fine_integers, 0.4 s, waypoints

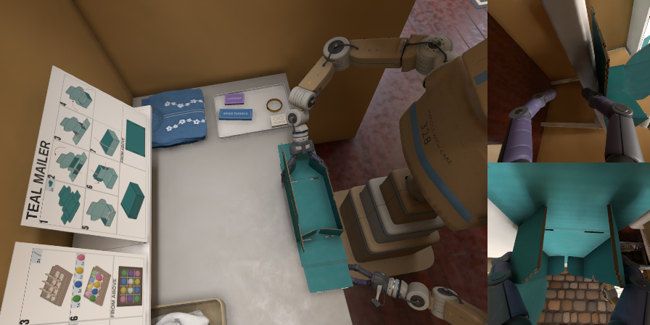R 433 -102 846, -1 77 -64, -100 -1 0, 126, tips 0 -87 137, 0 84 139. L 369 244 757, 82 -50 -27, 10 -34 93, 40, tips 0 29 146, 0 -28 147. Base. Camera 648 360 1942, 1 -46 -89, -99 14 -9
43340,-10180,84644,-17112,16910,7975,12610,0,-8680,13719,0,8351,13932,36900,24357,75710,17939,7366,8705,4050,0,2885,14633,0,-2825,14676,0,0,0

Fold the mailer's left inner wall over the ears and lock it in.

43360,-10143,84344,-17113,16919,7996,12610,0,-6531,14640,0,4380,15012,36924,24369,77161,18229,7114,8588,4060,0,2900,14637,0,-2835,14709,-2,-4,-3
